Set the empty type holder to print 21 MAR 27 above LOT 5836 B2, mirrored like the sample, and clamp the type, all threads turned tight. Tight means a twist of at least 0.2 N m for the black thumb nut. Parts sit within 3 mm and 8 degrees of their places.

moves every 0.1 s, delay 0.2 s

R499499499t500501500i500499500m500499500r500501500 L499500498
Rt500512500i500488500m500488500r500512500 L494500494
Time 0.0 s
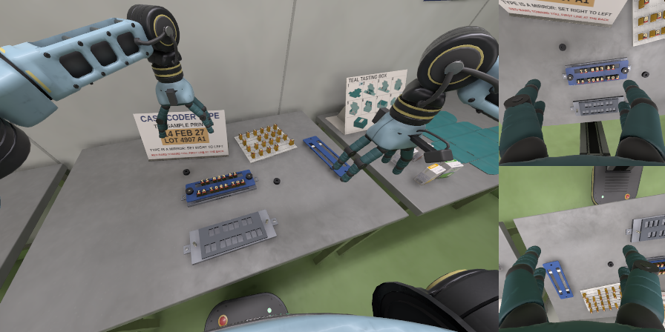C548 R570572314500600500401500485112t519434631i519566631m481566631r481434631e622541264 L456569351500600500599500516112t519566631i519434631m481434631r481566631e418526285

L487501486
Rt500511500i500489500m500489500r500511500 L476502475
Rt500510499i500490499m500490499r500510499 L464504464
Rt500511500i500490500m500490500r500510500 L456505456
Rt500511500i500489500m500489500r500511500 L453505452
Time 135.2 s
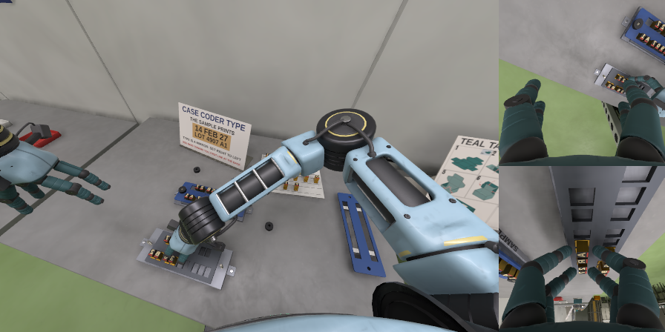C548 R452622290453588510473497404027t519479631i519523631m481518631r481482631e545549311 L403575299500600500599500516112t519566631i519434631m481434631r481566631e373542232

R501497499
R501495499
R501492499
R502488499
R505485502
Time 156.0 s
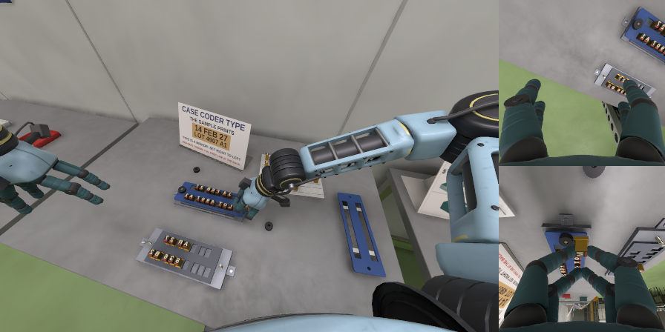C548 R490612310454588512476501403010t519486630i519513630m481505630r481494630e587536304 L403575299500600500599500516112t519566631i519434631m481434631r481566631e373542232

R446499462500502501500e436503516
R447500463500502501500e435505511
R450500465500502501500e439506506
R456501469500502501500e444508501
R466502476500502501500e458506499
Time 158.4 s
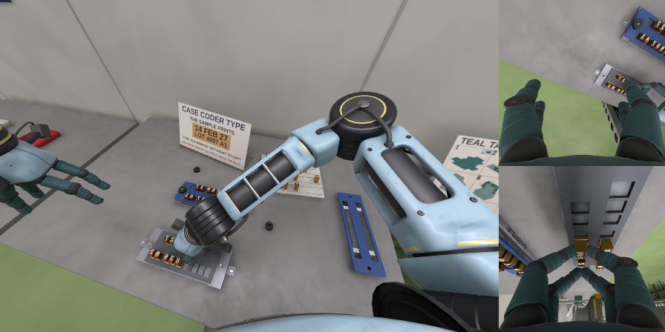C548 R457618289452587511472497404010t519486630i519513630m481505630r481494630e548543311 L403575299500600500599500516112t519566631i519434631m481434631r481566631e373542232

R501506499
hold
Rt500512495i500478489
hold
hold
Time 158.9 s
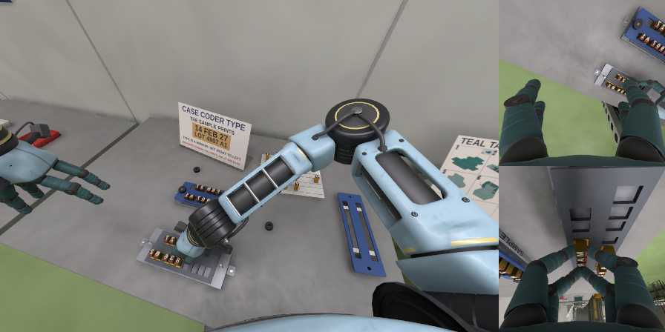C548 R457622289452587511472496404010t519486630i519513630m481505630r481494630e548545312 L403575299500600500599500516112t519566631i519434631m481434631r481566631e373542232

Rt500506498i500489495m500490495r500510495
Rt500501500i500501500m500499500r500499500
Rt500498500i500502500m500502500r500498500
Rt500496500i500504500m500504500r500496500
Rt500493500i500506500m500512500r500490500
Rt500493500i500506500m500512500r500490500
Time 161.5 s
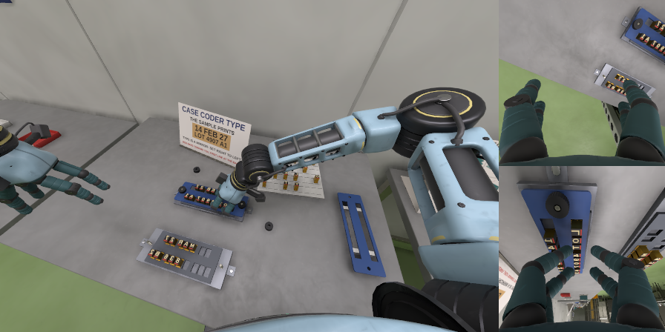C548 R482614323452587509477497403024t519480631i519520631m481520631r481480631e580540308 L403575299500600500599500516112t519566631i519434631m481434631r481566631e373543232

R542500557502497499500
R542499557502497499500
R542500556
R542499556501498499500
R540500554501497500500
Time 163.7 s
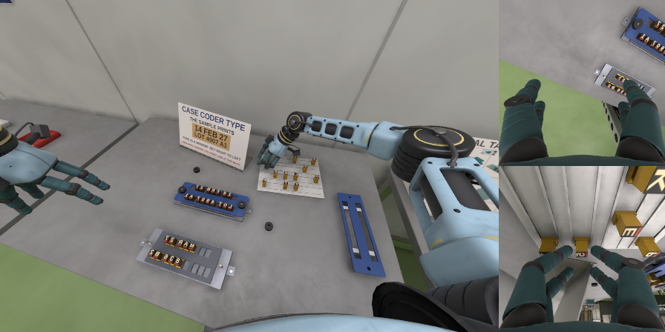C548 R516623370452588507485500401024t519480631i519520631m481520631r481480631e586555306 L403575299500600500599500516112t519566631i519434631m481434631r481566631e373543232

Rt500506500i500494500m500494500r500506500
Rt500506500i500494500m500494500r500506500
Rt500501500i500499500m500494500r500506500
Rm500494500r500506500
Rm500494500r500506500
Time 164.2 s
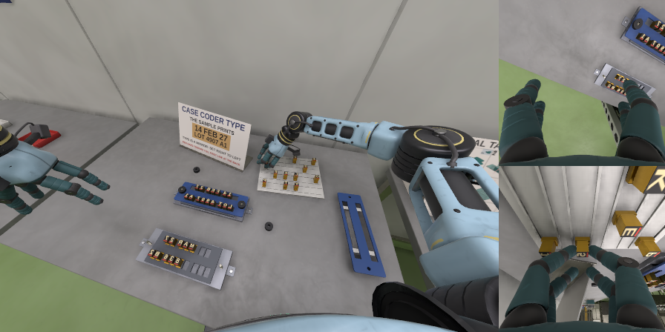C548 R516623370452588507485500401013t519487632i519516632m481513631r481488631e586555306 L403575299500600500599500516112t519566631i519434631m481434631r481566631e373542232

Rm500494500
Rt500508497i500489496m500492496r500507496
Rt500514494i500480492m500485491r500515491
Rt500517492i500475488m500480487r500521487
R501494499r500520488
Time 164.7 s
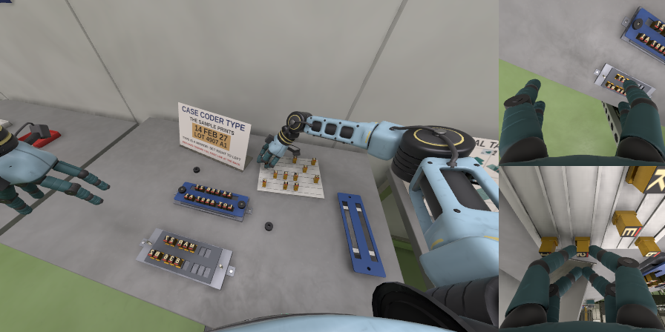C548 R516623370452588507485500401012t519487631i519515631m481506631r481494631e586555306 L403575299500600500599500516112t519566631i519434631m481434631r481566631e373542232

R501485499i500475488
R498476495
R493473488
R484477474500501500500e507481496
R475484460500502500500e509483495
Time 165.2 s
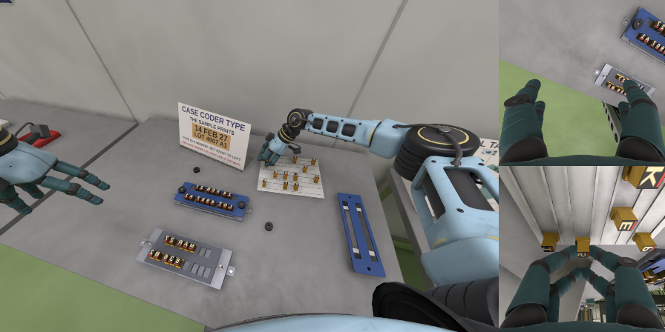C548 R515618369452588507485500401010t519489631i519515631m481505630r481495630e588552305 L403575299500600500599500516112t519566631i519434631m481434631r481566631e373542232

R468491449500502500500e506484496
R464495444500502500500e502486498
R463498442500502500500e497486500
R462499441500502501500e493486502
R462500441499502501500
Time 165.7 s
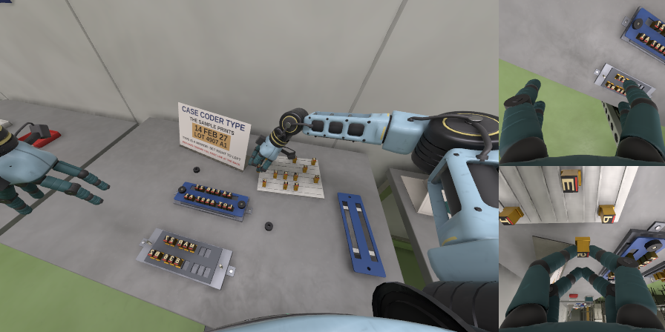C548 R504612352453588509482501402010t519489631i519515631m481505630r481495630e590544304 L403575299500600500599500516112t519566631i519434631m481434631r481566631e373542232

R463500441499502501500
R463500441499502500500
R463499441499502500500
R463499441499502500500
R463499441499502501500
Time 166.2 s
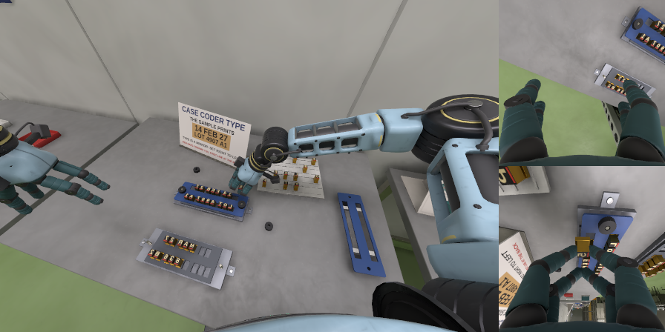C548 R487613328453588511479501402010t519489631i519515631m481505630r481495630e582538307 L403575299500600500599500516112t519566631i519434631m481434631r481566631e373542232

R463500441500503501500e457493509
R463500441e451495507
R463500441500503500500e446496505
R463500441
R465500444499503501500
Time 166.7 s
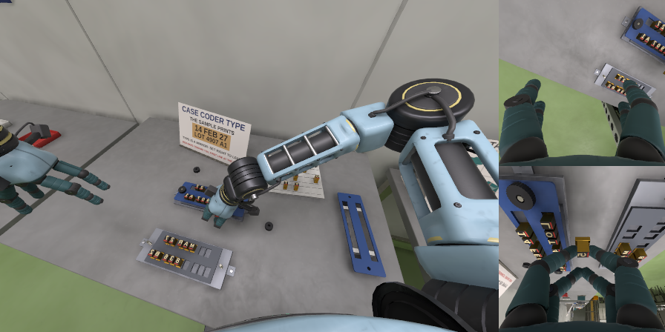C548 R470613303454588512475501403010t519489631i519515631m481505630r481495630e563535310 L403575299500600500599500516112t519566631i519434631m481434631r481566631e373542232

R468500448
R473502456499502501500
R480504467e465505494
R488505478
hold
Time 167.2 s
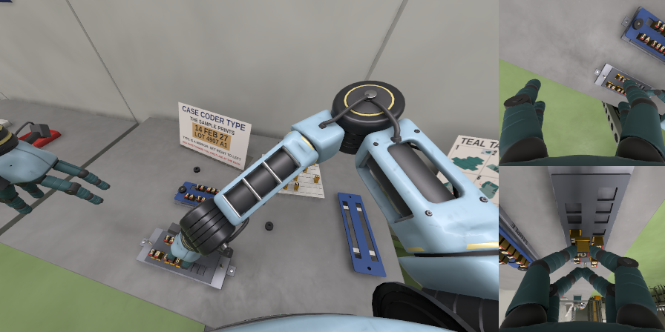C548 R456613282454588514472500404010t519489631i519515631m481505630r481495630e542538310 L403575299500600500599500516112t519566631i519434631m481434631r481566631e373542232

R499501495
hold
hold
Rt499514494
R501500499
R501505501497498501500
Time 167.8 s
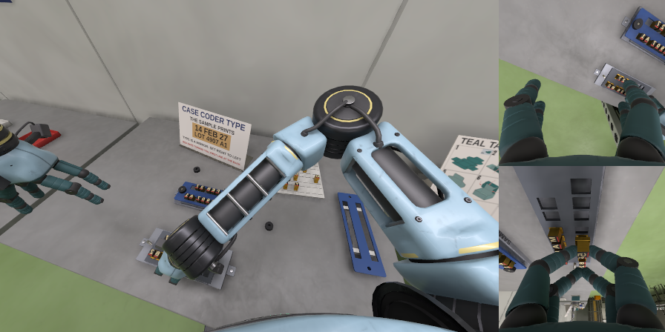C548 R454615278454588513472500404010t519489631i519515631m481505630r481495630e539538309 L403575299500600500599500516112t519566631i519434631m481434631r481566631e373542232

R500510502495496501500
R501513502
R501514501
R501512499
R501510499
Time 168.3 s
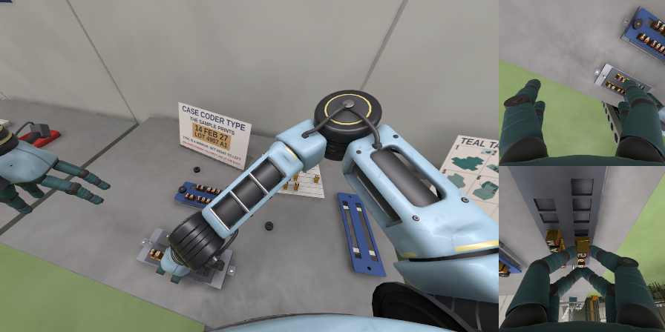C548 R453618279453588508475495403010t518489631i519515631m481505630r481495630e541542310 L403575299500600500599500516112t519566631i519434631m481434631r481566631e373542232

R501508499
R502506499
R501505499
hold
hold
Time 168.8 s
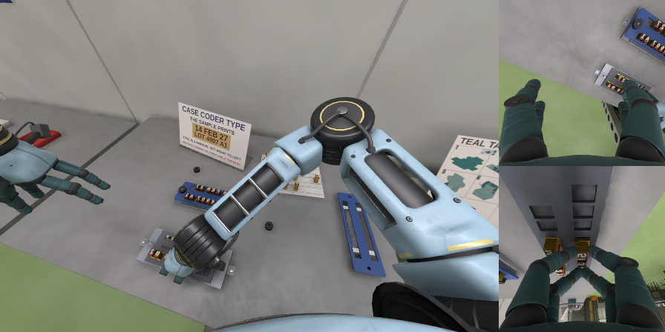C548 R453621279453588508475495403010t518489631i519515631m481505630r481495630e540544310 L403575299500600500599500516112t519566631i519434631m481434631r481566631e373542233

hold
R500503500
hold
R500500500t501514494i499475487
R499494500
R499487500e501491499
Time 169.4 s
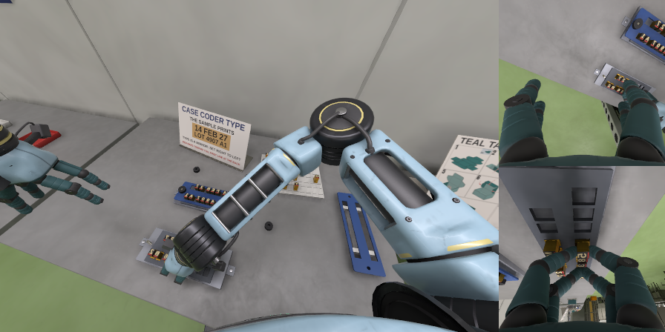C548 R453621279453588508475495403010t518489631i519515631m481505630r481495630e540544310 L403575299500600500599500516112t519566631i519434631m481434631r481566631e373542232

R500479499i499475487e504484499
R502478499i499475487
Ri499475487
R502493499i499475487
Ri499475487
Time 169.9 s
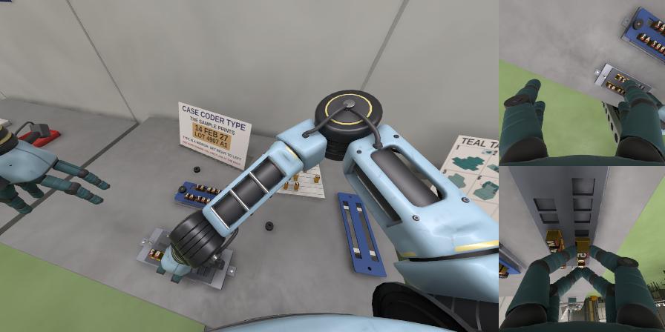C548 R454615279453588508475495403010t519488631i519515631m481505630r481495630e542539310 L403575299500600500599500516112t519566631i519434631m481434631r481566631e373542232

R500499499499500500500i499475487
Ri499475487
R501499499i499475487
Ri499475487
R503499500i499475487
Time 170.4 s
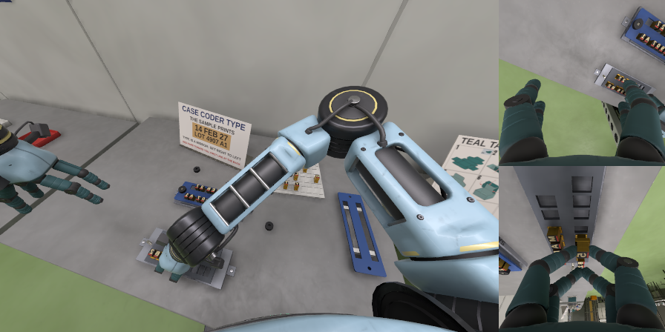C548 R453614279453588507475494403010t519488631i519515631m481505630r481495630e542539310 L403575299500600500599500516112t519566631i519434631m481434631r481566631e373542232

R512499504i499475487
R523499510501500499500i499475487
R539498518501500498500i498475487
R552497524501501497500i498475487e552489503
R560497528i498475487e563487499
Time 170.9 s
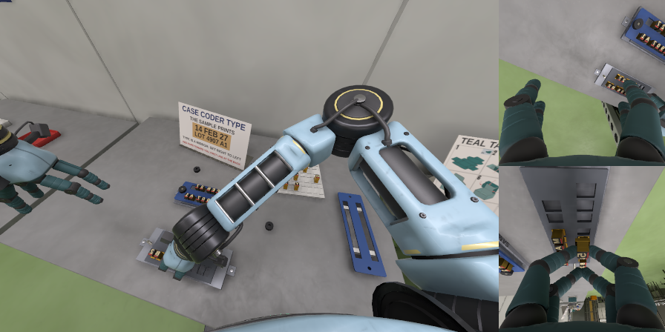C548 R458614281453588507475495403010t519488631i519515631m481505630r481495630e549538311 L403575299500600500599500516112t519566631i519434631m481434631r481566631e374542232

R563497529501501497500i498475487e567487494
R564497529501501497500i498475487e571491488
R564497530501501496500i498475487e570492481
R564497530500501496500i498475487e570494474
R564497530500501496500i498475487e568498468
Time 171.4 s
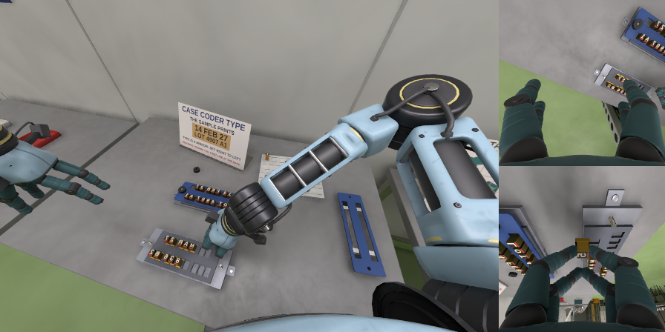C548 R483613293456589509474497404010t519489631i519515631m481505630r481495630e577534307 L403575299500600500599500516112t519566631i519434631m481434631r481566631e373543232

R564496530501501496500i498475487e566503463
R563497529501500496500i498475487e563514459
R561501528501500496500i498475487e558525457
R557507526i498475487e549532458
R546517520500501497500i498475487e532529469
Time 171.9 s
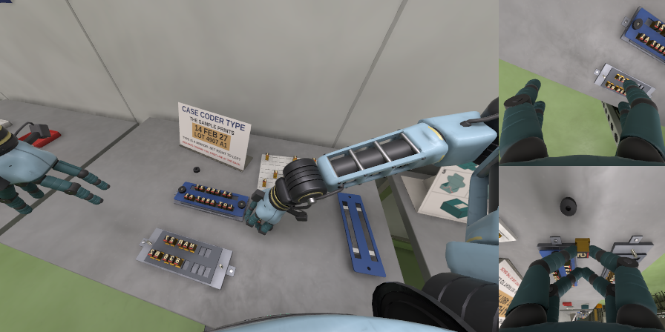C548 R509612306461591510473499404010t519489631i519515631m481505630r481495630e605537291 L403575299500600500599500516112t519566631i519434631m481434631r481566631e373543232

R533526514i498475487
R518529507i498475487
R508527503i498475487e500515501
R503518500i498475487
R501509499i498475487
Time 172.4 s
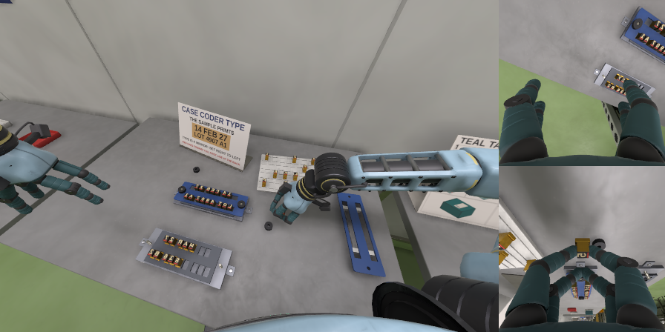C548 R524620313463592510472499404010t519488631i519515631m481505630r481495630e613547283 L403575299500600500599500516112t519566631i519434631m481434631r481566631e373542232

Ri498474487
Ri498474487
Ri498474487
Ri498474487
R500500499i498474487
R500502499500500499500i498474487
R500504499i498474487
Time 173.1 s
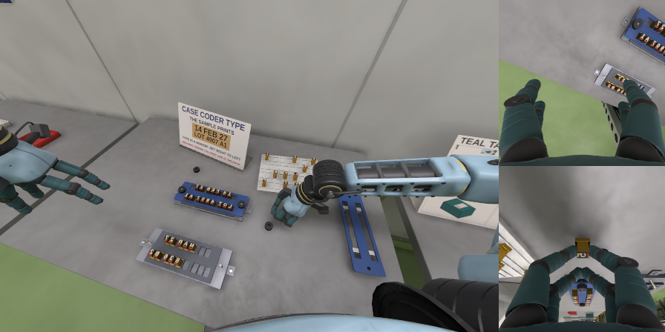C548 R525624313463592510472500404010t519488631i519515631m481505630r481495630e613548283 L403575299500600500599500516112t519566631i519434631m481434631r481566631e373542232

R500505499i498474487
R500504499i498474487
Ri498474487
Ri498474487
Ri498474487
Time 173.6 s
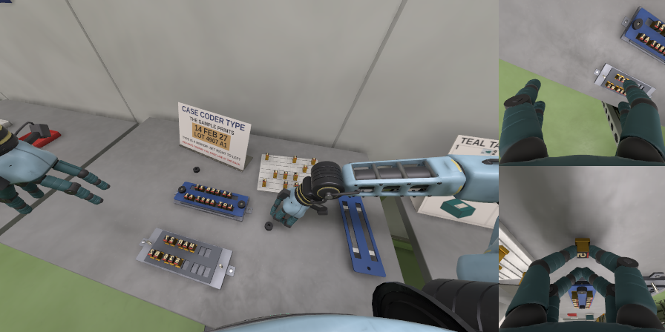C548 R524625313464593510472500404010t519488631i519515631m481505630r481495630e613549284 L403575299500600500599500516112t519566631i519434631m481434631r481566631e373542232

Ri498474487
Ri498474487
Ri498474487
Ri498474487
Rt500507497i499486494m500490495r500510495
Rt500501500i500501500m500501500r500501500
Rt500498500i500502500m500502500r500498500
Rt500496500i500504500m500504500r500496500
Rt500489500i500509500m500512500r500486500
Rt500488499i500511499m500514500r500485500
Rt500493500i500505500
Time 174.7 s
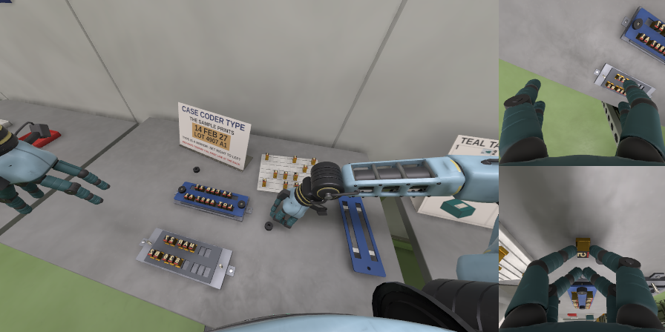C548 R524626313464593510472500404017t519485631i519518632m481509630r481492630e613549285 L403575299500600500599500516112t519566631i519434631m481434631r481566631e373542232

Rt500498500i500500499r500493500
hold
Rt500501500i500498500m500502500r500498500
hold
hold
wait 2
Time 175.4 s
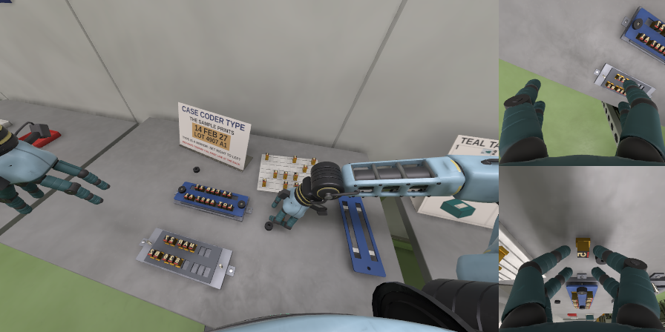C548 R524626313464593510472500404030t519477631i519523631m481523631r481477631e613549285 L403575299500600500599500516112t519566631i519434631m481434631r481566631e373542232

R501498499
R500496499
R500493499
R500489499
R501486499
R501483499
R500485499
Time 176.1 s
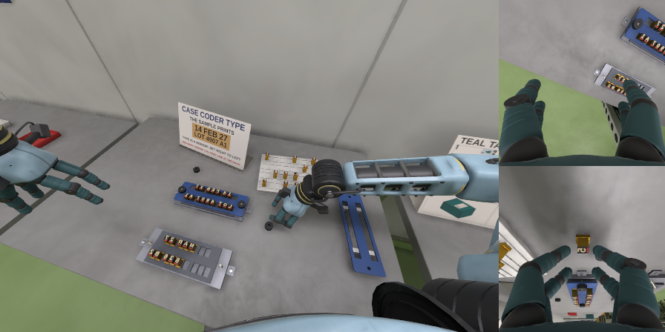C548 R524622313464593510472500404030t519477631i519523631m481523631r481477631e613548284 L403575299500600500599500516112t519566631i519434631m481434631r481566631e373542232

hold
R500496499
hold
hold
hold
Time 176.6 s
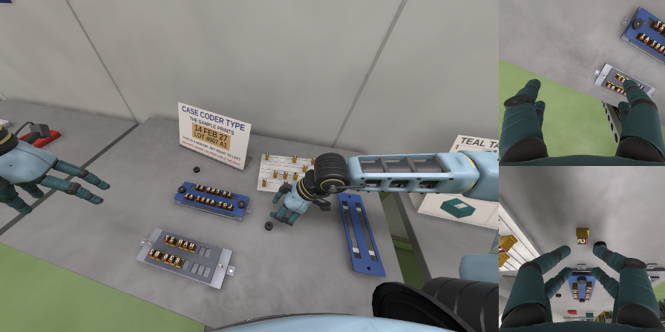C548 R524619313464593510472500404030t519477631i519523631m481523631r481477631e614547283 L403575299500600500599500516112t519566631i519434631m481434631r481566631e373542232

R501497499501500502500t500502500i500496499m500497500r500503500
R502494499502501505500t500509497i500485495m500486496r500514496
R503493499503502507500t500503499i500495499m500496499r500504499
R503494498503502509500t500510497i500485495m500485495r500515495
R503500498502502507500t500497502i500506502m500505502r500495502
R502505498501502506500t500497502
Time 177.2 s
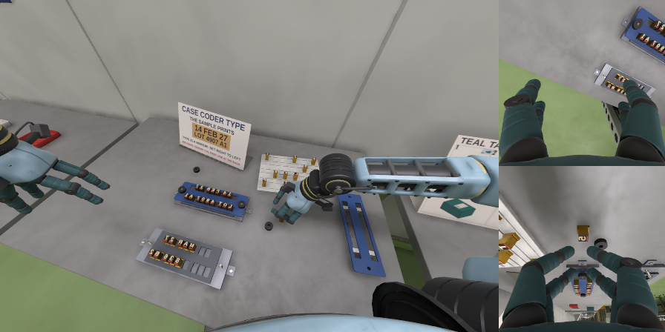C548 R525617313458590513471501404015t519483629i519514629m481515629r481485629e617549278 L403575299500600500599500516112t519566631i519434631m481434631r481566631e373542232

Ri500509503m500508503
hold
hold
hold
hold
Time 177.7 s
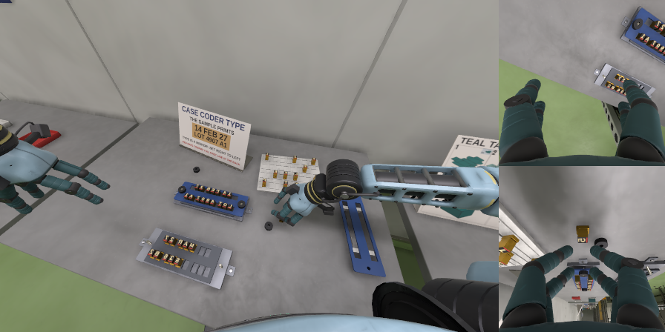C548 R525618313454587515469500405023t519480631i519520631m481520631r481480631e619550275 L403575299500600500599500516112t519566631i519434631m481434631r481566631e373542232

R500500499
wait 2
R499505498500498500500
R499511498500496500500
R499516498
R500516499
R500513499
R500509499
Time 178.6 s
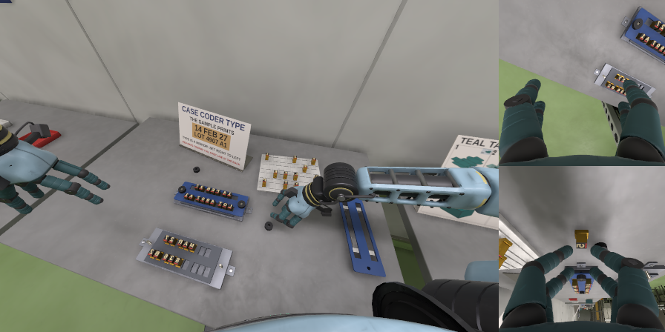C548 R525622312453587513472500404023t519480631i519520631m481520631r481480631e618551277 L403575299500600500599500516112t519566631i519434631m481434631r481566631e373542232

hold
hold
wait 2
Rt500505500i500496500m500496500r500505500
hold
Rt500505500i500495500m500496500
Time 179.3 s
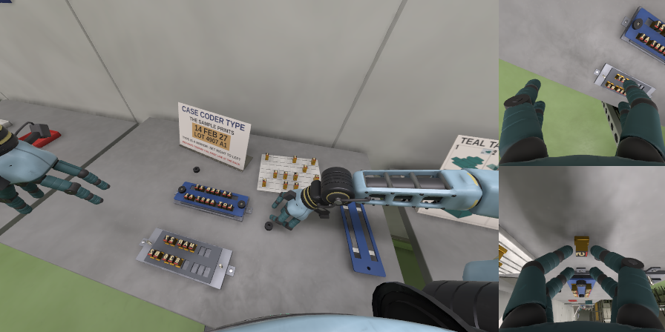C548 R524625312453587513472500404023t519480631i519520631m481520631r481480631e617551278 L403575299500600500599500516112t519566631i519434631m481434631r481566631e373542232

Rt500505500i500495500m500496500r500505500
Rt500505500i500496500m500496500r500505500
Rt500501500i500501500m500496500
Rm500496500r500505500
Rt500499499m500496500r500505500
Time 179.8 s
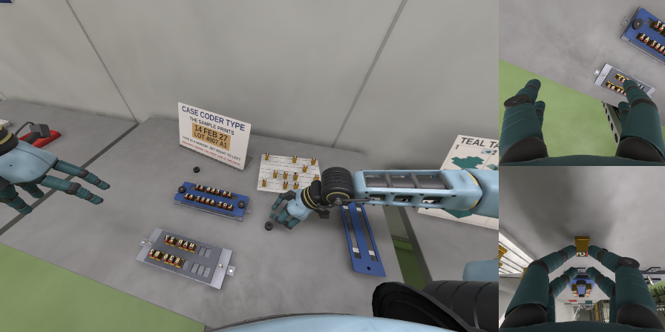C548 R524625312453587513472500404013t519486632i519516631m481514631r481487631e617551278 L403575299500600500599500516112t519566631i519434631m481434631r481566631e373542232

Rm500496500
Ri500499500m500496500r500505500
Rm500496500
Rm500495500
Rt500505498i500492497m500493496r500507496
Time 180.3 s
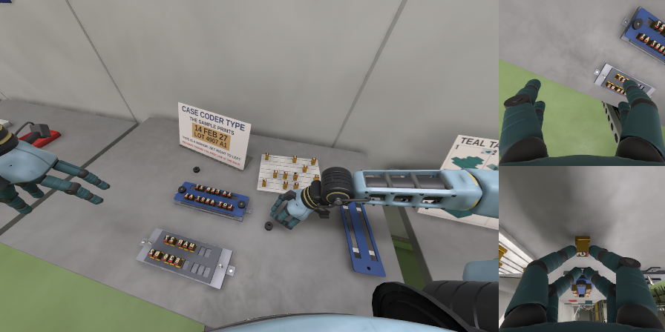C548 R524625312453587513472500404015t519485631i519517631m481508631r481493631e617551278 L403575299500600500599500516112t519566631i519434631m481434631r481566631e373542232

Rt500511496i500483493m500485492r500515492
Rt500515493i500477489m500479487r500522487
Rt500514494
R501494499m500480489
R501485499
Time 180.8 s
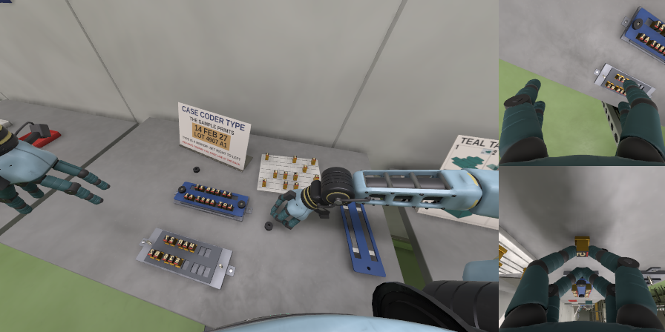C548 R524625312453587513472500404010t519488630i519514630m481506630r481495630e617552278 L403575299500600500599500516112t519566631i519434631m481434631r481566631e373542232

R497475498
R490469497
R477471494e487484519
R461478491e475482536
R448487487e462481549
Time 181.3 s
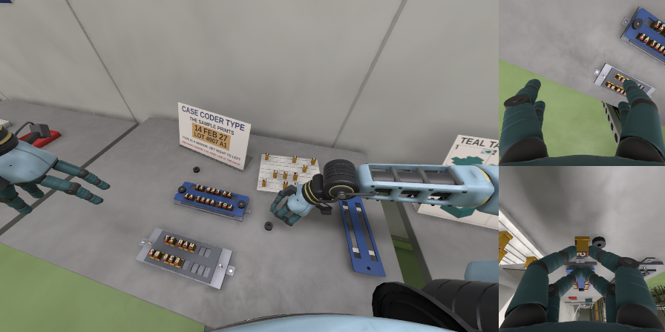C548 R523617312453587513472500404010t519488630i519514630m481506630r481495630e618550277 L403575299500600500599500516112t519566631i519434631m481434631r481566631e373542232

R441494484
R438497481
R438499478
R439499475e433497540
R441499472e431499533
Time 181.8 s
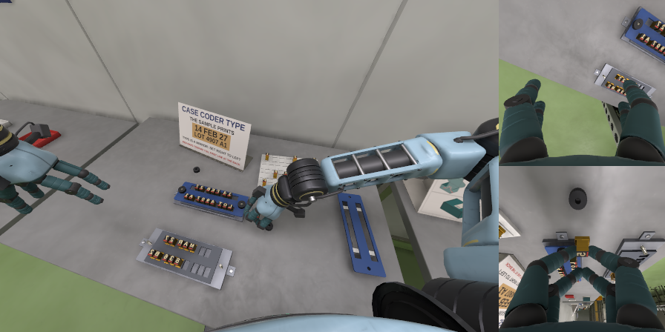C548 R498613306454588513472500404010t519488630i519514630m481506630r481495630e597543300 L403575299500600500599500516112t519566631i519434631m481434631r481566631e373542232

R442499470e432501527
R443499467e430504520
R445500464500499501500e431506514
R448500461e431507507
R452500461e437507502
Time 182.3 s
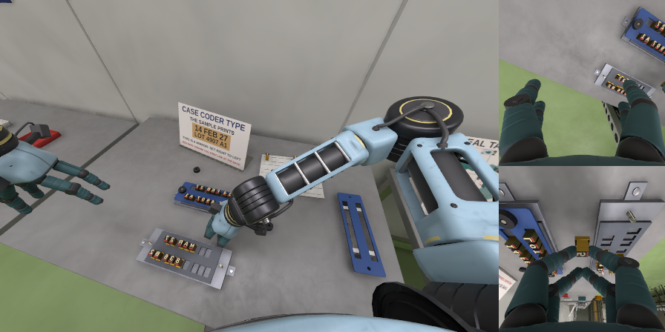C548 R473613294454588513472500404010t519488630i519514630m481506630r481495630e567543311 L403575299500600500599500516112t519566631i519434631m481434631r481566631e373542232

R457501463e442508497
R465502468e451508494
R474504476
R484504485
R493503492
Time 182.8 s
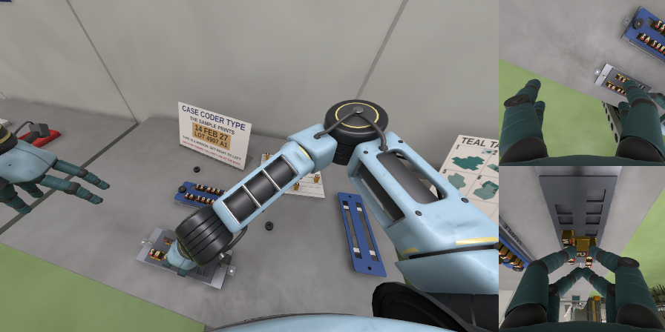C548 R455613280454588513473500404010t519488630i519514630m481506630r481495630e544546311 L403575299500600500599500516112t519566631i519434631m481434631r481566631e373542232

hold
hold
hold
hold
hold
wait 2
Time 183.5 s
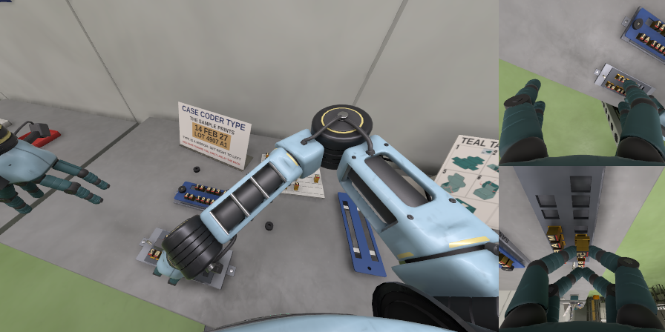C548 R453614278453588513473500404010t519488630i519514630m481506630r481495630e541547311 L403575299500600500599500516112t519566631i519434631m481434631r481566631e373542232

R500505501496499499500
R499511502493497497500
R499515502
R500515501
R501513500
R502510499
R501507499
